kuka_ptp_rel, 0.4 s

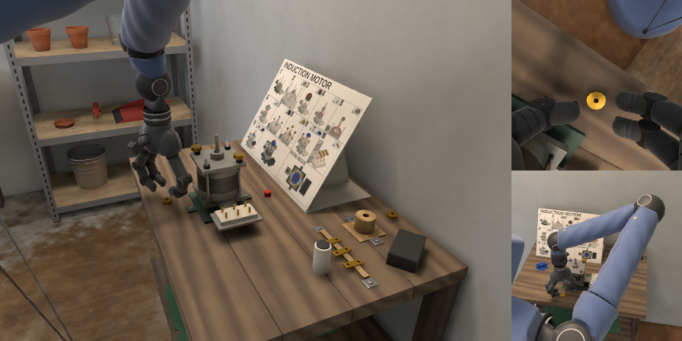R joints 115 19 -118 129 -61 7 71, 540 -16 38, -1 -1 -100, -57 82 0, 35, tips 0 -29 159, 15 28 160, -15 28 160. Torso joints 625. Base. Camera 481 -882 542, 28 84 -47, 95 -31 0

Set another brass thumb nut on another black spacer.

PTP_REL {A1 -2.25, A2 -0.53, A3 -0.97, A4 -0.60, A5 0.27, A6 -2.48, A7 -0.36}
GRIP(22.5)
SET_thumb({thumb_x 0.0, thumb_y 1.5, thumb_z 0.0})
SET_index({index_x 0.0, index_y -5.3, index_z 0.0})
SET_middle({middle_x 0.0, middle_y -5.1, middle_z 0.0})
